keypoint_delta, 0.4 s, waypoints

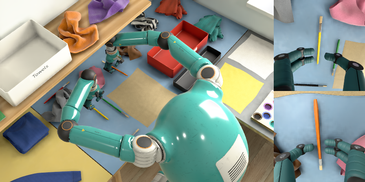R -193 1610 1284, 0 100 -1, -61 -1 -79, 24, tips 0 -21 130, 12 20 130, -12 20 130. L -277 1544 1000, -1 100 0, 65 0 76, 23, tips 0 21 129, 12 -20 131, -12 -20 131. Base. Camera 1614, -3 82 57, 100 4 0

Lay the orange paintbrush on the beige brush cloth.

R500509500503499503497499496t500500500i500501500m500501500 L500500500497500497503500503t500500500i500500501m500500501
